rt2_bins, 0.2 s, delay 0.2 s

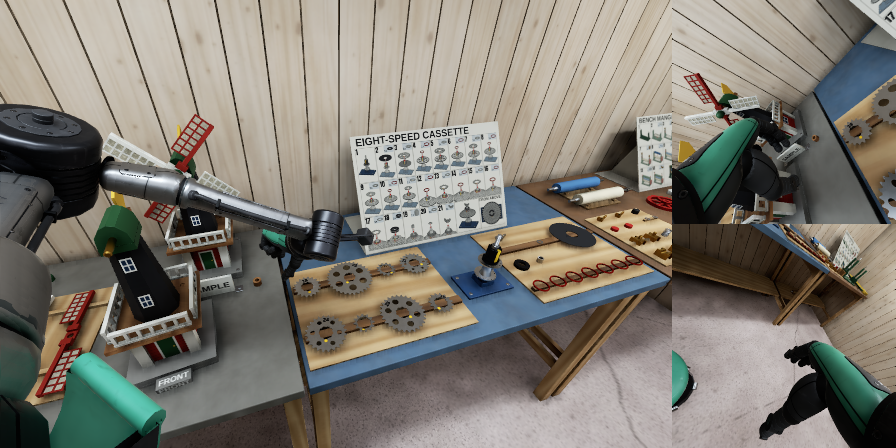R 115 -449 791, 1 1 -100, 100 0 1, 96, tips 15 -12 123, 21 106 124, 4 106 125, -13 107 122, -28 104 102. L 440 370 1036, -11 36 -93, -61 -76 -22, 43, tips 14 -18 124, 24 -76 125, 6 -76 125, -10 -41 66, -22 -39 59. Base. Head 29 34. Camera 84 42 1467, 72 40 -57, 48 -88 -1

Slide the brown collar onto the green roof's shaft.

0 128 128 128 128 128 128 0 128 128 128 128 128 128 128 128 128 128 128 128 128 128 128 141 158 108 112 121 145 140 128 128 128 128 128 128 128 128 128 128 128 128 128 128 128 128 128 128 128 128
